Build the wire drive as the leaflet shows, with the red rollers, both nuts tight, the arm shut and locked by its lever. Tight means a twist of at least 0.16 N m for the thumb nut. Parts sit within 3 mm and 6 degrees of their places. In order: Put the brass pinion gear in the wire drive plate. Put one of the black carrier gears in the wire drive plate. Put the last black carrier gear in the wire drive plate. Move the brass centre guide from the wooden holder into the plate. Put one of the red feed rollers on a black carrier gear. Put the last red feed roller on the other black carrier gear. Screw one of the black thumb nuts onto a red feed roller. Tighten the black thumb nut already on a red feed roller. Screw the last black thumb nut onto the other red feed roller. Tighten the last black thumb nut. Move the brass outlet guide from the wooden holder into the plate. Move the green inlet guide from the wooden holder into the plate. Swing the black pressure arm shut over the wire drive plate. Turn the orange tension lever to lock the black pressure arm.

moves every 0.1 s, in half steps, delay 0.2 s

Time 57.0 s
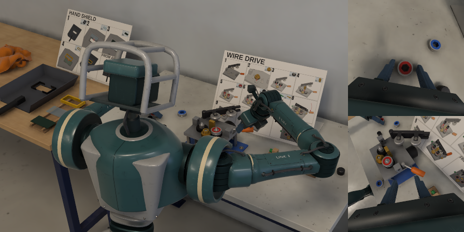C533 R541780642468582548583500555045e584741546 L457813726546579541566500425057e388769643

L500500500500500500460
L500500500500500500460
L500500500500500500460
L500500500500500500490
L500500500500500500490
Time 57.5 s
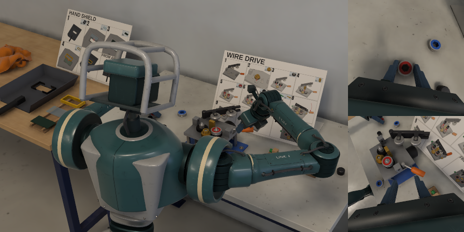C533 R541780642468582548583500555045e584742546 L457813726546579541566500425039e388769643

L500500500500500500490
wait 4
L503482497
L508460491500504500500
L525438469500516500500e492490503
L543428445500530500500
L559428427500540500500
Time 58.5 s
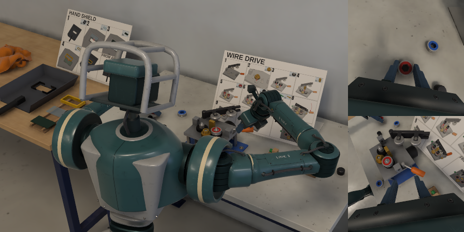C533 R541780643468582548583500555045e584742546 L458810726546579540565500424038e387768643

L565430416500546500500
L570438407500550500500
L572444406498550499500
L576450401497552500500
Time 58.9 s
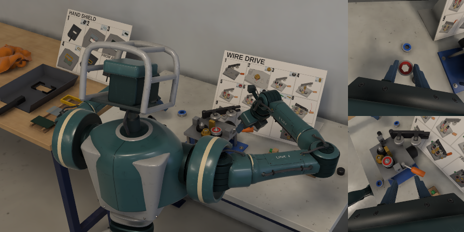C533 R541780642468582548583500555045e584742546 L469795712555579527544501410038e386765644

L576454399499554502500
L574462397500556500500
L573470399500554500500
L573476399500554500500
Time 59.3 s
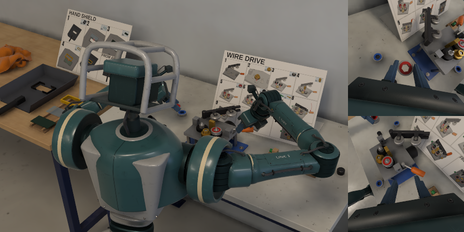C533 R541780642468582548583500555045e584742546 L484785692561579506509500400038e392762647

L569482403500552500500
L557492420499544502500
L543502439497532500500
L524510463498520499500
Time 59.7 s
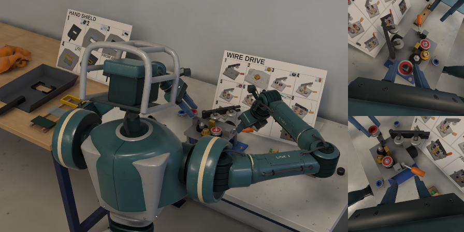C533 R541780642468582548583500555045e584742546 L499779672558579482470501405038e404761649

L509516484
R500500500 L503512497
hold
hold
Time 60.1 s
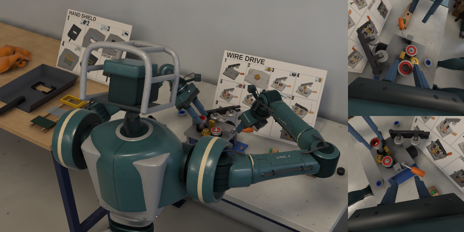C533 R541780642468582548583500555045e584742546 L506781663555579472455500411038e410761648

hold
hold
L500506500
L500514500500502500500
L500516500
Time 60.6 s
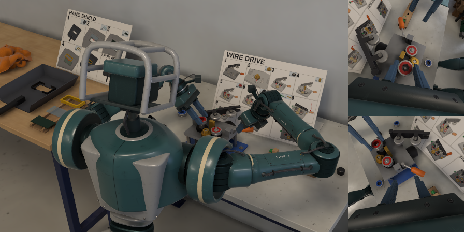C533 R541780642468582548583500555045e584742546 L506782663555579473455500411038e410762648

L500512500
L500510500
L500512500
L500514500
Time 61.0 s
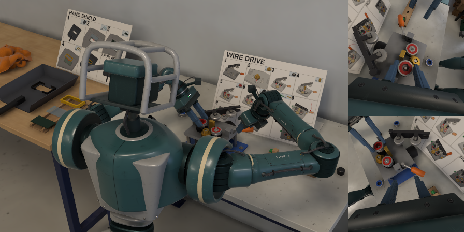C533 R541780642468582548583500555045e584742546 L506785663554579472454500411038e410763648

L498514499
L500512500
L500508500
hold
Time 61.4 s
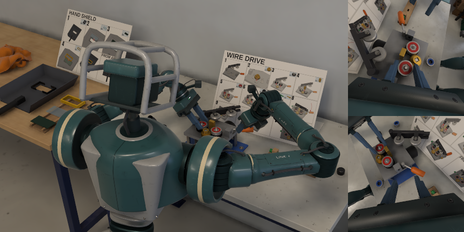C533 R541780642468582548583500555045e584742546 L506788663554579472454500411038e410764647

hold
hold
L500502500500500500510
L500502500500500500506
hold
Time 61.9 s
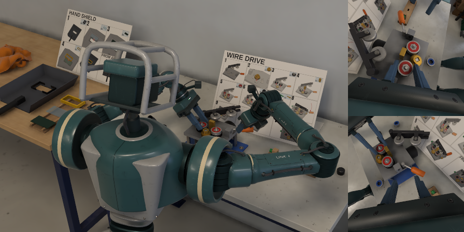C533 R541780642468582548583500555045e584742546 L506788663555579472454500411039e410764647

hold
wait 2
L499480502502498501500
L493462508502492504500
L478456526504474511500
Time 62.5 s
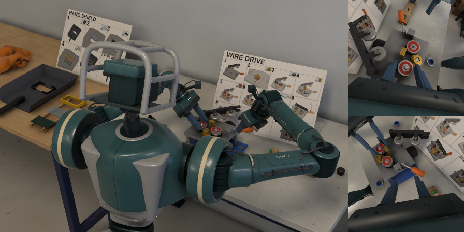C533 R541780642468582548583500555045e584742546 L506788663555579472454500411044e410765647

L460468545505454518500e474480509
L449488559506440524500e469480508
L442508561502434528500e471482506
L439522564501432530500
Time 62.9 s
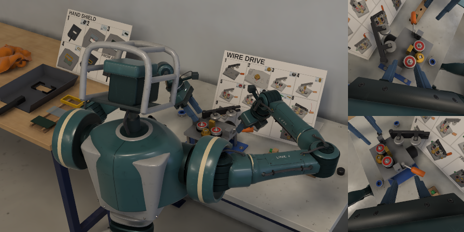C533 R541780642468582548583500555045e584741546 L500780669552585487476500403044e407760649

L437530562498430530500
L437538559493432529500
L436544558491432529500
L436552558488430529500
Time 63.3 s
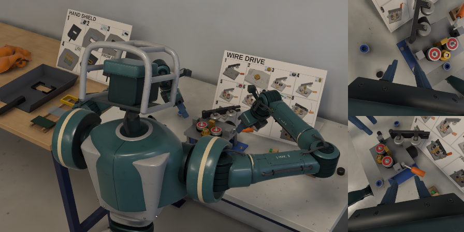C533 R541780642468582548583500555045e584741546 L487785682534594508525499403044e402757650

L437556557485430527500
L440560551483434522500
L445560545483442520500
L458554533487456515500
